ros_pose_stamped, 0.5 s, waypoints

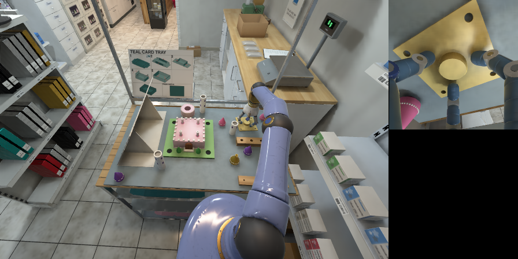R 700 -159 33, 4 -3 -100, 82 58 2, 53, tips 0 -35 146, 29 17 147, -30 17 147. Base. Camera 17 153 757, 64 2 -77, 3 -100 0
pose: {position: {x: 0.6998, y: -0.1588, z: 0.0327}, orientation: {x: 0.461, y: 0.887, z: -0.004, w: 0.026}}
gripper: {position: 0.0528}
thumb: {thumb_x: 0.0000, thumb_y: -0.0348, thumb_z: 0.1462}
index: {index_x: 0.0294, index_y: 0.0170, index_z: 0.1467}
middle: {middle_x: -0.0299, middle_y: 0.0173, middle_z: 0.1465}
base: {forward: 0.0000, left: 0.0000, turn_left: 0.000}

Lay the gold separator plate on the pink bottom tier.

pose: {position: {x: 0.6998, y: -0.1588, z: 0.0307}, orientation: {x: 0.465, y: 0.885, z: -0.004, w: 0.027}}
gripper: {position: 0.0334}
thumb: {thumb_x: 0.0000, thumb_y: -0.0235, thumb_z: 0.1462}
index: {index_x: 0.0195, index_y: 0.0109, index_z: 0.1460}
middle: {middle_x: -0.0197, middle_y: 0.0112, middle_z: 0.1465}
base: {forward: 0.0000, left: -0.0004, turn_left: 0.000}
